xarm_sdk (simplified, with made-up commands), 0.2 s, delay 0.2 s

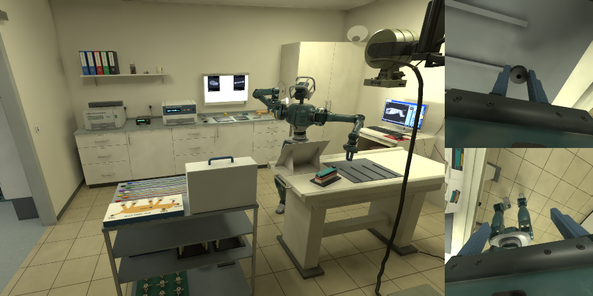R 319 -149 429, 0 0 -100, 0 -100 0, 110. L 236 548 91, -1 0 -100, -60 -80 1, 31. Base. Camera 2361 906 876, -72 -61 -34, -64 77 -1
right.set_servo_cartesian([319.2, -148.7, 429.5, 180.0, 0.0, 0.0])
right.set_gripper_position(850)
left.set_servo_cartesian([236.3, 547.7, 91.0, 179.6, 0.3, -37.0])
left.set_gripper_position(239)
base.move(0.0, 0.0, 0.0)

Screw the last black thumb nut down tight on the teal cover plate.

right.set_servo_cartesian([319.3, -148.9, 429.3, 180.0, 0.0, 0.0])
left.set_servo_cartesian([298.9, 596.4, 122.5, 180.5, 0.4, -7.8])
left.set_gripper_position(176)
base.move(0.1, -0.1, 0.0)
